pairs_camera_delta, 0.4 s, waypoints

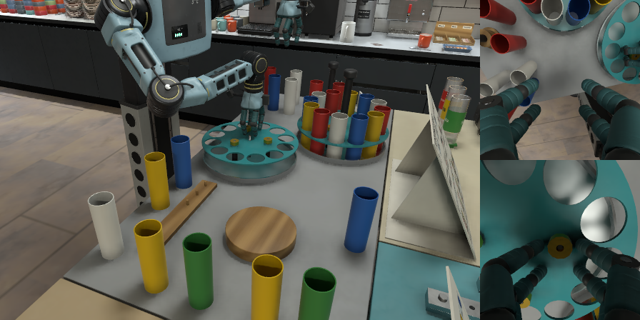R 42 -107 1208, 0 87 50, 33 -47 82, 36, tips 18 -26 131, 19 26 131, -19 25 131, -19 -25 131. L 169 -428 1278, -1 87 50, -61 39 -69, 50, tips 19 33 131, 19 -33 131, -19 -33 131, -19 33 131. Base. Camera 593, 0 -87 -50

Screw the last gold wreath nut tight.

R: position x=-2 y=-10 z=+14 rotation rx=+0.1 ry=-47.0 rz=-27.3 grip=-1 thumb thumb_x=+0 thumb_y=-1 thumb_z=+0 index index_x=+0 index_y=+0 index_z=+0 middle middle_x=+0 middle_y=+1 middle_z=+0 ring ring_x=+0 ring_y=-2 ring_z=+1 | L: position x=+0 y=+0 z=-1 rotation rx=-0.4 ry=+0.1 rz=-0.1 grip=+1 thumb thumb_x=+0 thumb_y=+0 thumb_z=+0 index index_x=+0 index_y=+0 index_z=+0 middle middle_x=+0 middle_y=+0 middle_z=-1 ring ring_x=+0 ring_y=+0 ring_z=+0 | base forward=+0 left=+0 turn_left=+0.0
